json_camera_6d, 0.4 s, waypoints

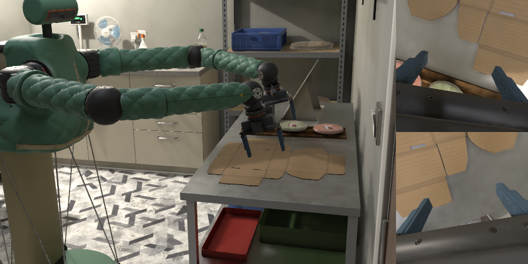R 236 64 1658, 28 94 21, 92 -20 -34, 110. L 352 -55 2031, 29 94 21, -91 20 35, 110. Base. Camera 666, -4 -96 -29
{"right": {"position": [0.236, 0.064, 1.658], "rotation": [0.281, -0.293, 0.914, 0.918, -0.196, -0.345], "gripper": 0.110}, "left": {"position": [0.352, -0.055, 2.031], "rotation": [-0.285, 0.290, -0.914, -0.914, 0.204, 0.350], "gripper": 0.110}, "base": [0.000, 0.000, 0.000]}

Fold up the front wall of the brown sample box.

{"right": {"position": [0.237, 0.084, 1.665], "rotation": [0.281, -0.284, 0.917, 0.917, -0.203, -0.344], "gripper": 0.070}, "left": {"position": [0.352, -0.033, 2.038], "rotation": [-0.285, 0.290, -0.913, -0.917, 0.196, 0.349], "gripper": 0.070}, "base": [0.000, 0.000, 0.000]}
